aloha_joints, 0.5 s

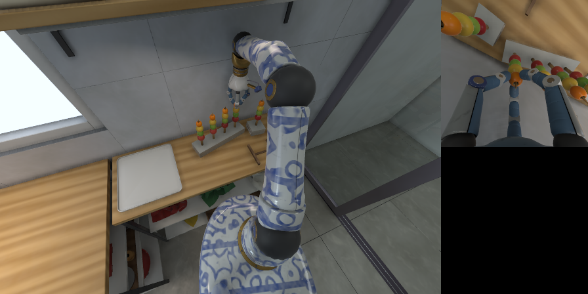R joints 10 37 18 68 -11 76 -98, 611 5 201, 1 0 -100, -26 96 0, 20, tips 0 -16 146, 17 9 146, -17 9 147. Torso joints 484. Base. Camera 13 144 698, 58 -6 -81, -10 -99 0
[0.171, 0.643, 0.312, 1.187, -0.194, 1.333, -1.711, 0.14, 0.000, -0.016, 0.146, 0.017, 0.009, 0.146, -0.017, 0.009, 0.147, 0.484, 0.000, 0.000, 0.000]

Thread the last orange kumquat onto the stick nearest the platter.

[0.177, 0.645, 0.311, 1.181, -0.195, 1.336, -1.718, 0.04, 0.000, -0.015, 0.146, 0.014, 0.008, 0.145, -0.014, 0.007, 0.146, 0.483, 0.000, 0.000, 0.000]
